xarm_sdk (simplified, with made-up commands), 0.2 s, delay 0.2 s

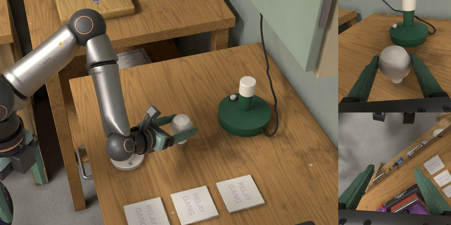R 347 25 320, 0 0 -100, 0 100 0, 80. L 405 522 75, 26 89 -37, 96 -28 -1, 61. Camera 835 -333 1054, -35 63 -70, 88 47 -1
right.set_servo_cartesian([346.5, 24.5, 320.3, 179.9, 0.0, 180.0])
right.set_gripper_position(850)
left.set_servo_cartesian([404.8, 521.8, 74.6, -179.2, -68.3, 72.9])
left.set_gripper_position(643)

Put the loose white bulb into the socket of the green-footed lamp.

right.set_servo_cartesian([346.5, 24.5, 320.4, 179.9, 0.0, 180.0])
left.set_servo_cartesian([411.2, 531.7, 129.4, -179.4, -68.3, 74.8])
left.set_gripper_position(592)
